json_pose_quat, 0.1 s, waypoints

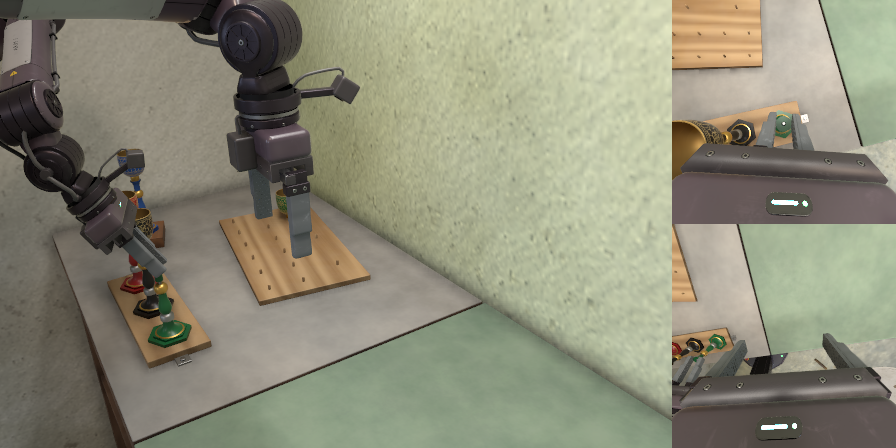R 527 -264 1111, 0 0 -100, 0 -100 0, 110. L 415 19 964, 50 -12 -86, -23 -97 0, 21. Base. Camera 320 -886 1406, 37 83 -42, 90 -43 -6
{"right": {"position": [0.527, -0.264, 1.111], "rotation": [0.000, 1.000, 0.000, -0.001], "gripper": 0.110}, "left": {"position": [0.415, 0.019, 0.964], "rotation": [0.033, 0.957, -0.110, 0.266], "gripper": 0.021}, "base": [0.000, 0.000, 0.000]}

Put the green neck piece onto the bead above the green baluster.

{"left": {"position": [0.415, 0.019, 0.957], "gripper": 0.016}}
